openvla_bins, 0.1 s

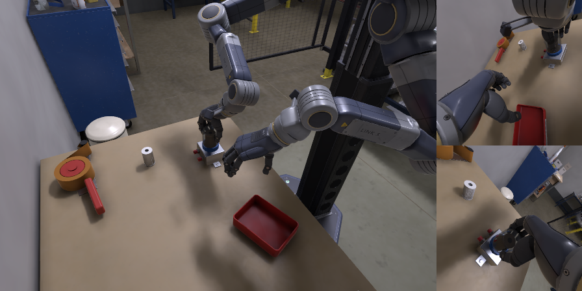R -23 -35 918, 0 74 67, -69 -49 53, 48, tips 16 18 124, 21 82 126, 4 80 125, -12 73 122, -28 75 109. L 78 55 689, -1 74 68, 98 13 -13, 69, tips 15 -5 125, 21 -89 126, 4 -89 125, -12 -90 122, -27 -88 110. Base. Camera 1471, 1 -74 -67

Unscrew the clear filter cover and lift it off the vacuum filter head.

128 128 128 128 100 102 86 128 128 128 128 128 128 128 128 128 128 128 128 128 128 128 128 128 128 128 128 128 185 128 128 128 128 128 128 128 128 128 128 128 128 128 128 128 128 128 128
